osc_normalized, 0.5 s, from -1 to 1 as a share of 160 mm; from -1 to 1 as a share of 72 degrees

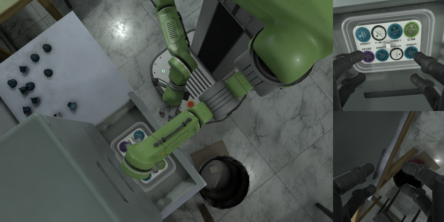R 302 116 94, 46 32 -83, -76 -34 -55, 38, tips 18 -27 146, 18 27 147, -18 27 146, -18 -27 146. L 481 184 190, 5 -1 -100, 15 99 0, 69, tips 19 43 146, 18 -43 147, -18 -43 146, -18 43 147. Base. Camera 371 178 1230, -5 -6 -100, -78 63 0

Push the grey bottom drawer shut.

[0.316, -0.007, 0.003, 0.000, 0.000, 0.000, 0.41, 0.000, 0.000, 0.000, 0.000, 0.000, 0.000, 0.000, 0.000, 0.000, 0.000, 0.000, 0.000, -0.058, 0.600, -0.001, -0.029, -0.083, -0.106, -0.46, 0.000, 0.063, 0.000, 0.000, -0.062, 0.002, 0.000, -0.062, 0.000, 0.000, 0.062, 0.000, 0.000, 0.000, 0.000]
